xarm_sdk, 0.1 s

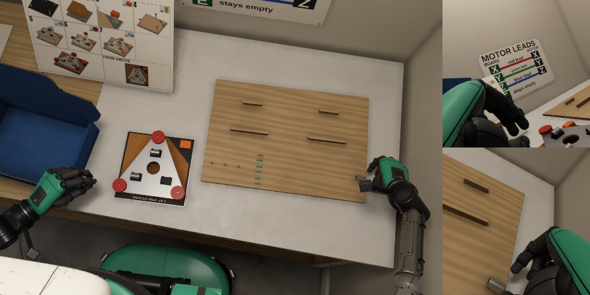R 437 -600 55, 3 17 -98, 98 -17 0, 13, tips 15 27 125, 15 66 125, 6 44 75, -10 41 66, -21 39 60. L 316 120 134, 47 -61 -64, -62 29 -73, 6, tips 15 -36 124, 24 -57 126, 6 -57 125, -10 -40 66, -21 -39 60. Base. Camera 124 -239 1146, 30 4 -95, 12 -99 0
right.set_servo_cartesian([437.1, -600.4, 54.8, 180.0, -10.0, 80.0])
right.set_gripper_position(115)
right.move_thumb(14.8, 27.0, 124.6)
right.move_index(15.4, 66.3, 125.3)
right.move_middle(6.2, 43.7, 74.7)
right.move_ring(-9.5, 40.7, 65.5)
right.move_little(-20.9, 39.2, 59.9)
left.set_servo_cartesian([315.6, 120.4, 134.5, -131.3, -13.6, -130.5])
left.set_gripper_position(50)
left.move_thumb(15.3, -36.2, 124.2)
left.move_index(23.7, -56.8, 125.7)
left.move_middle(6.3, -57.0, 125.4)
left.move_ring(-9.9, -40.1, 66.3)
left.move_little(-20.9, -39.3, 60.0)
base.move(0.0, 0.0, 0.0)

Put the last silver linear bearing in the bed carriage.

right.set_servo_cartesian([438.6, -595.3, 46.4, 180.0, -10.0, 80.0])
right.set_gripper_position(111)
right.move_thumb(14.4, 27.3, 123.9)
right.move_index(14.6, 66.8, 126.0)
right.move_middle(6.1, 43.6, 74.7)
right.move_little(-21.3, 39.8, 59.3)
left.set_servo_cartesian([315.9, 120.2, 134.4, -131.3, -13.6, -130.5])
left.set_gripper_position(52)
left.move_thumb(15.3, -36.1, 124.2)
left.move_middle(6.3, -57.2, 125.5)
left.move_ring(-9.4, -40.1, 65.9)
left.move_little(-20.6, -39.3, 60.0)
base.move(0.0, -0.1, 0.0)
